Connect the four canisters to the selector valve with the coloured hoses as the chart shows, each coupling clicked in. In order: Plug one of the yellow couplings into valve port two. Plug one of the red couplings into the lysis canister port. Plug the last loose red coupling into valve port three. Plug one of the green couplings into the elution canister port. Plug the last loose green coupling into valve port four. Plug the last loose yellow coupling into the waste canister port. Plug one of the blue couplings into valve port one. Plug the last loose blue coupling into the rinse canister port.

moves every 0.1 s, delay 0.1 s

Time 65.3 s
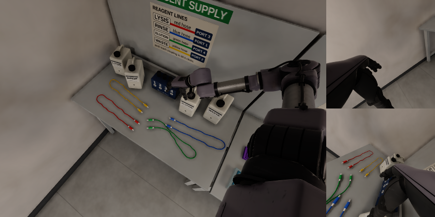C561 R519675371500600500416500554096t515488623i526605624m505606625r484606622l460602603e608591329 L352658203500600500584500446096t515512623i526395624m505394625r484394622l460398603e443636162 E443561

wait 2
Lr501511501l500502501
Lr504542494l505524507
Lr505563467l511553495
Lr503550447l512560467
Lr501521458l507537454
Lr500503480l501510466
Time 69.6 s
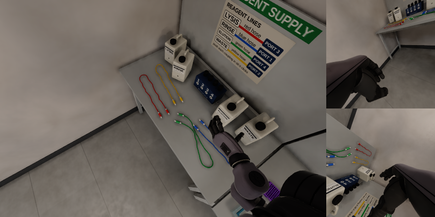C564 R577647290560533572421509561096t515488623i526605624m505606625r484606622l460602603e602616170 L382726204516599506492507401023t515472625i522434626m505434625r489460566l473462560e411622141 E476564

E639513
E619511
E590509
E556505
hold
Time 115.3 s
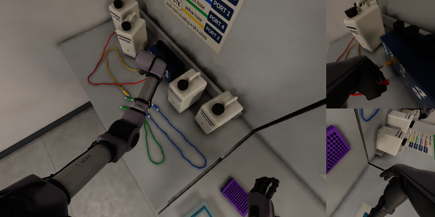C568 R594646226593533513483509598096t515488623i526605624m505606625r484606622l460602603e533615120 L487675375533594493555475420008t515465623i521443625m505442625r488457555l472460551e467627278 E518568

L513499509
L508500506501500499500
L505500504
L504500503
L504499503
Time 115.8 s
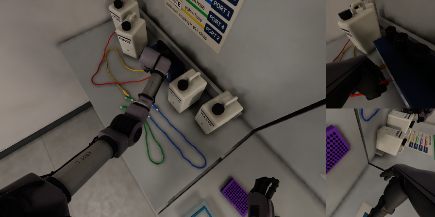C568 R594646226593533513483509598096t515488623i526605624m505606625r484606622l460602603e533615120 L491675378534594495555476420008t515465623i521443625m505442625r488457556l472460551e469623281 E518568

L504499503
hold
hold
L502500501
hold
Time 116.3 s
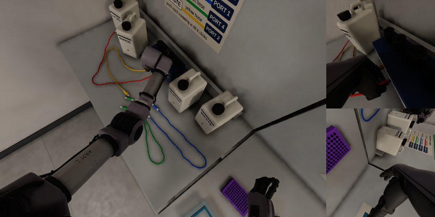C568 R594646226593533513483509598096t515488623i526605624m505606625r484606622l460602603e533615120 L492675379534594495555476420008t515465623i521443625m505442625r488457555l472460551e469622282 E518568

hold
L503499501m500520488
L504499501
L505499502
L507499504
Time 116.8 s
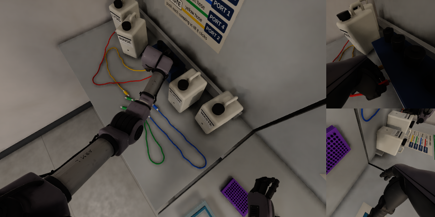C568 R594646226593533513483509598096t515488623i526605624m505606625r484606622l460602603e533615120 L493675379534594495555476420008t515465623i521443625m505442625r488457555l472460551e470621283 E518568

L508498504
L510497505
L511498505
L510498504
L509498503
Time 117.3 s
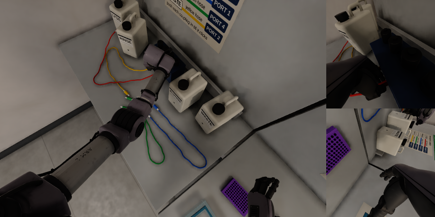C568 R594646226593533513483509598096t515488623i526605624m505606625r484606622l460602603e533615120 L494675381533594494555476420007t514465623i521443625m505442625r488457555l472460551e471619284 E518568

hold
hold
L503499501t509466483i499518492
L499500499
L498501499
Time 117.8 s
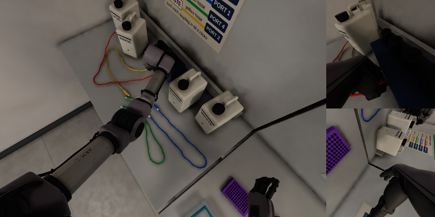C568 R594646226593533513483509598096t515488623i526605624m505606625r484606622l460602603e533615120 L494675380534594495555476420007t515465624i521443625m505442625r488457556l472460551e470620283 E518568

L497501499
hold
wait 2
L499501500t503482494i499509497m500510495
L500501500t499500500i500500501m500501500
Lt500501500i500499500m500499500
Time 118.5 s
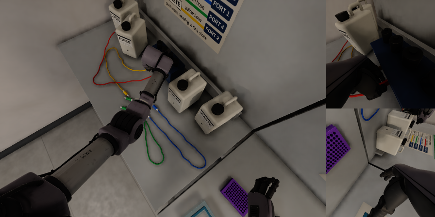C568 R594646226593533513483509598096t515488623i526605624m505606625r484606622l460602603e533615120 L493675380534594495555476420008t516466624i521443625m505442625r488457556l472460551e470621283 E518568

L500501500
Lt501499499i500499499m500499499
Lt500500499i500499500
Lt500504500i501494500m500495500
Lt500505500i501492500m500494500r500502505l500501504
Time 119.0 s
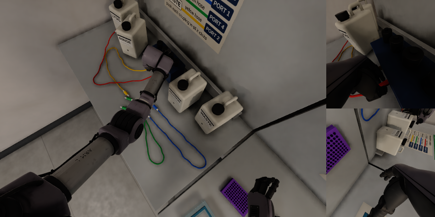C568 R594646226593533513483509598096t515488623i526605624m505606625r484606622l460602603e533615120 L493675380534594495555476420015t516469624i522440625m505440625r488457556l472460551e470620283 E518568

Li501494500r500503506l501503505
Lt499501500m500494501r500502508l501502506
Rr500495501 L500499501l500501504
Rr502472499l503485506 Lt499499501m500494502r500500504l500500503
Rr505441477l510454501 Lm500494502l500500502
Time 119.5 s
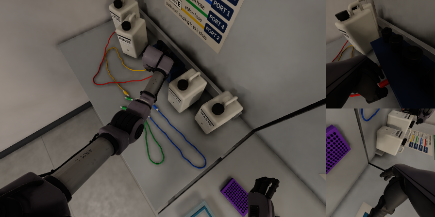C568 R594646226593533513483509598096t515488623i526605624m505606625r485596623l461599605e533615120 L494675380534594495555476420022t515472624i522434625m505436624r489460565l473462558e470621283 E518568

Rr504442451l513438476
Rr502468452l508455453 Lm500494501
Rr500493469 Lm500494501
Rr500500490
Rr500500495l500500495
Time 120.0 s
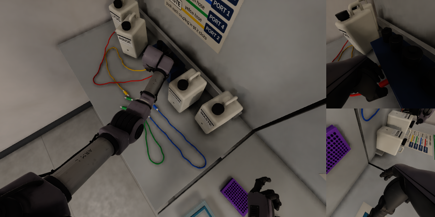C568 R594646226593533513483509598096t515488623i526605624m505606625r489540569l473537563e533615120 L494675380534594495555476420022t515472625i522434625m505435625r489460566l473462559e470621283 E518568

Rt500503501i500498501m500497500l500501496 L497497500m500494502
Rt500506501i499494501m500494500 L490490495
Rt500509501i499491501m500491500 L480482488500503502500
Rt500510500i499490500m500490500 L470476480499508505500m500502499
Rt500510500i499490500m500489500 L463472474499514508500m500504499
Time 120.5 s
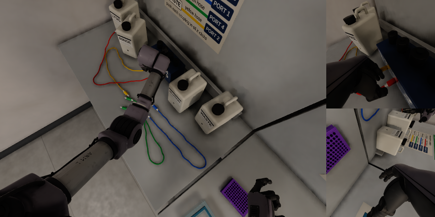C568 R594646226593533513483509598084t515497624i525595626m505597625r489540566l473538559e533615120 L485668375530595493552478417025t515472625i522434625m505430627r489460566l473462559e466628278 E518568

Rt500510500i499490500m500489500 L460472472500518511500m500504499
Rt500511500i499490500m500489500 L459474471501520513500
Rt500511500i499490500m500489500 L459476471501521513500
Rt500511500i499490500m500489500 L459477470502522513500
Rt500511500i499489500m500489500 L459477470504522514500
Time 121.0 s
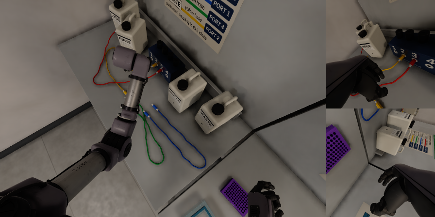C568 R594646226593533513483509598050t515514624i523579626m505579625r489540566l473538559e533615120 L462654359505599490522490403023t515472625i522434625m505434626r489460566l473462559e455639268 E518568

Rt500510500i499489500m500489500 L459478469505523514500
Rt500509500i499494500m500493500 L459479470506524513500
Rt500508500i499494500m500495500 L461480471507523512500
Rt500503500m500496500 L467484476507521511500
Rt500499500m500499500 L476488482506517508500
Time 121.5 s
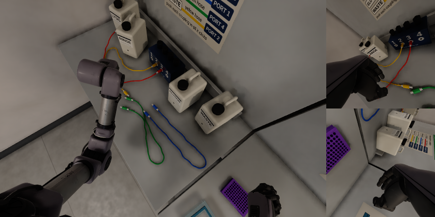C568 R594646226593533513483509598025t515527624i522567626m505567625r489540566l473538559e533615120 L440643344480598507481503402023t515472625i522434625m505434626r489460566l473462559e432646256 E518568

Rt500508498i500494498m500495498r500500498l500500499 L487493490503509504500
Rt500502500i500499500m500499500r500500499l500499500 L495497496501504501500
Rt500504499i500498499m500498499 L499499499
Rt500498501i500503501m500502501r500500501l500500501 L499500499500500500500
hold
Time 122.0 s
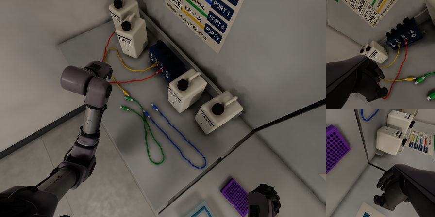C568 R594646226593533513483509598019t515530624i522564625m505565624r489540565l473537560e533615120 L436641341477597512472506404023t515472625i522434625m505434626r489460566l473462559e423646253 E518568

Rt500498501m500501501
E495499
E479495
E451488
E420480
E390472
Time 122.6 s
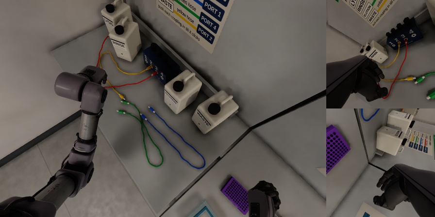C566 R594646237591533525471509595023t515528625i522566626m505566625r489540566l473538560e547615124 L424641332476597509484506401023t515472625i522434625m505434626r489460566l473462559e422647243 E511566

E367466
E352462
E347461
E352462
E369466
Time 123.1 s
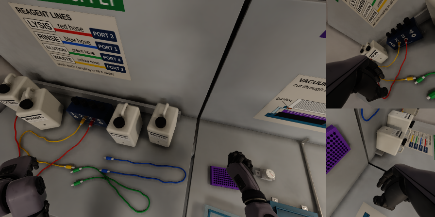C555 R568649297550533580414509550023t515528625i522566626m505566625r489540566l473538560e610619182 L379644251476597490555506417023t515472625i522434625m505434626r489460566l473462559e438650184 E468555

E393472
E424481
hold
hold
hold
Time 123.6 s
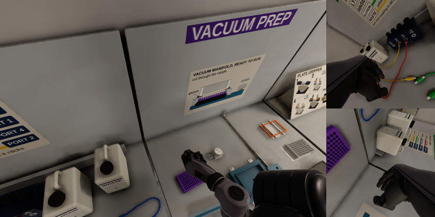C548 R531652319508533594401509505023t515528625i522566626m505566625r489540566l473538560e620621237 L384647191483597480587506451023t515472625i522434625m505434626r489460566l473462559e466652159 E441548

hold
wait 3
B500501501
B499506506
B496514514
B493523522
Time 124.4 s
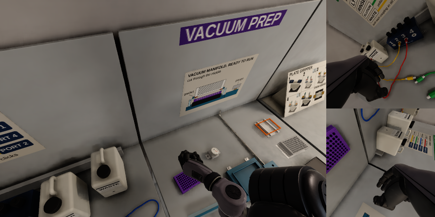C548 R530652320506533594400509504023t515528625i522566626m505566625r489540566l473538560e620621237 L384647190483597480588506452023t515472625i522434625m505434626r489460566l473462559e467652157 E440548

B491532531
B489540538
B486547545
B484552551
B482556555
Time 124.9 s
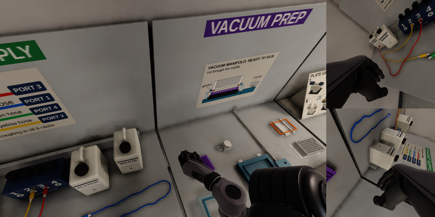C548 R529652320507533594400509504023t515528625i522566626m505566625r489540566l473538560e619621236 L384647190483597480588506452023t515472625i522434625m505434626r489460566l473462559e468652154 E440548

B481560560
B480562562
L500500500 B479565565
B479565564
B480564563
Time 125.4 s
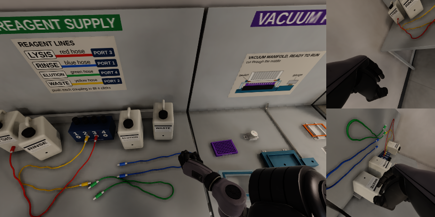C548 R530652320507533594401509504023t515528625i522566626m505566625r489540566l473538560e619621236 L384646190483597480588506452023t515472625i522434625m505434626r489460566l473462559e468652153 E440548

B480561561
B481558558
B483555554
B486549548
B487544543
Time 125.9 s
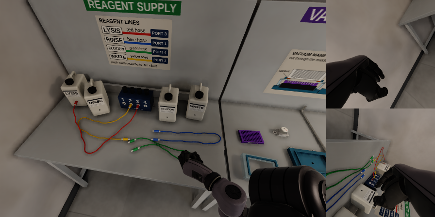C548 R530652320507533594401509504023t515528625i522566626m505566625r489540566l473538560e619621237 L384646190483597480588506452023t515472625i522434625m505434626r489460566l473462559e467652155 E440548

B489537536
B492528527
B494520519
B497511511
hold
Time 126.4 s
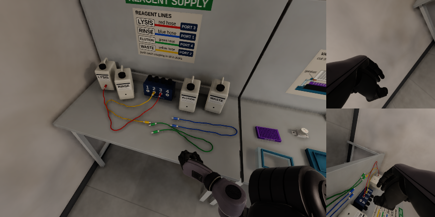C548 R530652320507533594401509504023t515528625i522566626m505566625r489540566l473538560e620621238 L384646190483597480588506452023t515472625i522434625m505434626r489460566l473462559e467652158 E440548

hold
hold
hold
hold
hold
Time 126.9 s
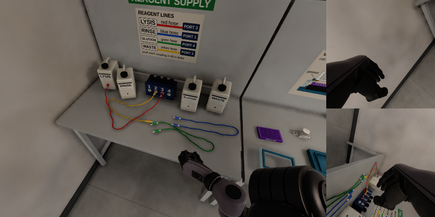C548 R530652320506533594400509504023t515528625i522566626m505566625r489540566l473538560e620621238 L384647190483597480588506452023t515472625i522434625m505434626r489460566l473462559e467652159 E440548

R495508506495503505500
R490516513489506510500
R485522522484509515500
R484525529480512518500
R482525534478515518500
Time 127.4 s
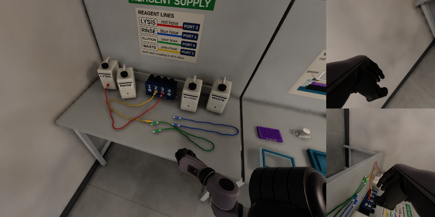C548 R525660327509552585401493514023t515528625i522566626m505566625r489540566l473538560e615631249 L384647190483596480588506452023t515472625i522434625m505434626r489460566l473462559e467652159 E440548

R481523535478515518500
R479521537478516518500
R480518539479517516500
R478517540479519516500
R478514541479519515500
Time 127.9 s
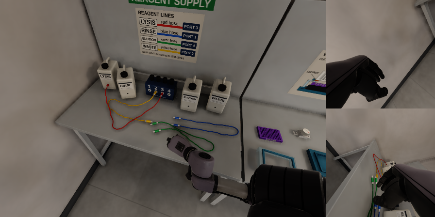C548 R514673346507584554416475549023t515528625i522566626m505566625r489540566l473538560e604641278 L384647190483597480588506452023t515472625i522434625m505434626r489460566l473462559e467652159 E440548

R478512544480520515500
R480509544481521515500
R480507543481521515500
R480505543481521514500
R482503538484519512500
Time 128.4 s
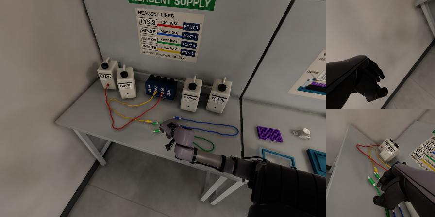C548 R502680368494598517450482585023t515528625i522566626m505566625r489540566l473538560e587642301 L384647190483596480588506452023t515472625i522434625m505434626r489460566l473462559e467652159 E440548

R485503529487516510500
R491503517492510506500
R495501508497505503500
R498501502499502501500
hold
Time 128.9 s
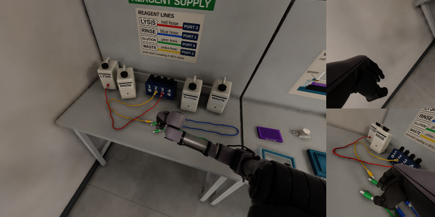C548 R495681379483598502471493595023t515528625i522566626m505566625r489540566l473538560e578642307 L384647190483597480588506452023t515472625i522434625m505434626r489460566l473462559e467652159 E440548

hold
hold
R496507499
R491513498
R491516498
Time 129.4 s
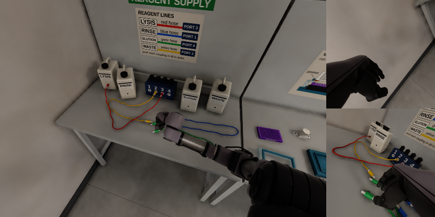C548 R493684379483599502470493595023t515528625i522566626m505566625r489540566l473538560e575644305 L384647190483597480588506452023t515472625i522434625m505434626r489460566l473462559e467652159 E440548

R494515499501501500500
R498515499
R499513499
R500510500
R500507500
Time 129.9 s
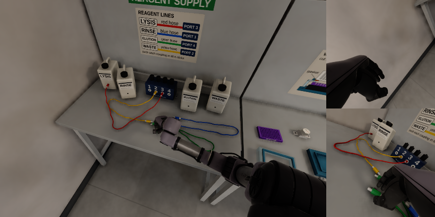C548 R492692378483599503471492595023t515528625i522566626m505566625r489540566l473538560e571648301 L384647190483597480588506452023t515472625i522434625m505434626r489460566l473462559e467652159 E440548

R500504500
hold
hold
Rt500505500i500495500m500496500
R500501500t500506500i499494500m500495500
Rt500507500i499493500m500494500
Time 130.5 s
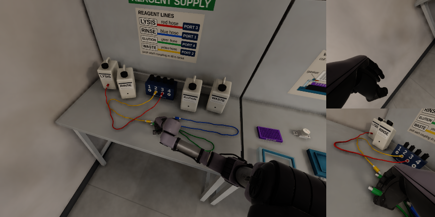C548 R492692378483599503471492595017t515531625i522562626m505563626r489540566l473538560e570648301 L384647190483597480588506452023t515472625i522434625m505434626r489460566l473462559e467652159 E440548

Rt500506500i499493500m500494500
Rt500501500m500494500
Rt501509497i500495498m500496498l500500499
Rt502524490i499489494m500491494r500500497l500500498
Rt505537482i499483492m500485491l500500497
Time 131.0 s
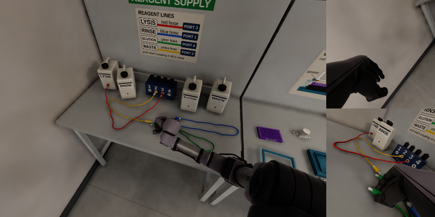C548 R492692378483599503471492595010t515534625i521558626m505558625r489540565l473538559e570648301 L384647190483597480588506452023t515472625i522434625m505434626r489460566l473462559e467652159 E440548

Rt505539480i498480491m500483490r500500497
Rt505537481r500500497l500500498
Rl500500498
Rr500500497l500500498
Rr500501497l500500498
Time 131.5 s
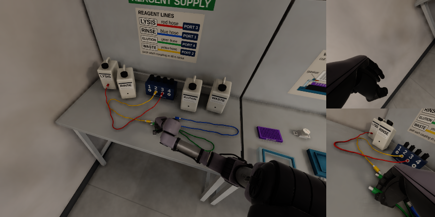C548 R492692378483598503471492595008t514535624i521559625m505559625r489540561l473538555e570648300 L384647190483597480588506452023t515472625i522434625m505434626r489460566l473462559e467652159 E440548

hold
Rr500501497l500501498
R503494501500501499500
R507483503499503499500
R513478505498510500500t506536481r500501499l500501498
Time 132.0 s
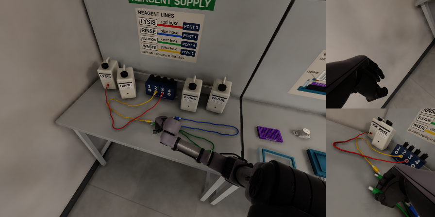C548 R493689379484599503473493596008t514535624i521559625m505559625r488542557l473539553e572647302 L384647190483597480588506452023t515472625i522434625m505434626r489460566l473462559e467652159 E440548

R519480507497521500500
R522486508496529500500
R523489508495532500500
R523492509495532500500
R523494509495532500500
